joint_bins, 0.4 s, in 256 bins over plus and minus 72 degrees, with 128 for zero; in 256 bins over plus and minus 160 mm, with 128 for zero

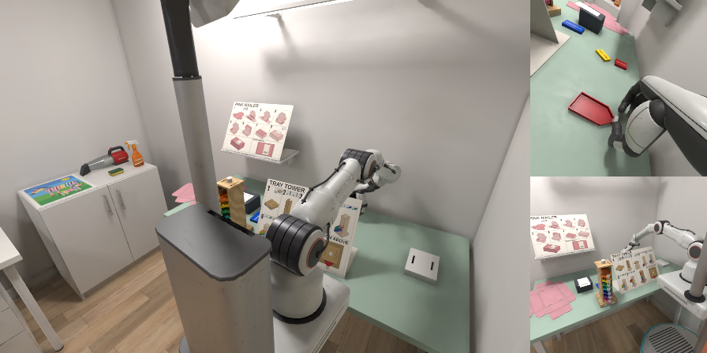R joints 0 70 48 17 81 -120, 753 143 824, -12 1 -99, 13 99 -1, 13, tips 24 42 155, 25 91 156, 9 62 105, -14 57 90, -31 57 81. Torso joints 571. Base. Camera -332 -283 1561, 66 62 -42, 66 -75 -5

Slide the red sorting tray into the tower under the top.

128 137 117 125 135 130 24 128 128 128 128 129 128 128 128 128 128 128 131 129 128 130 128 128 128 128
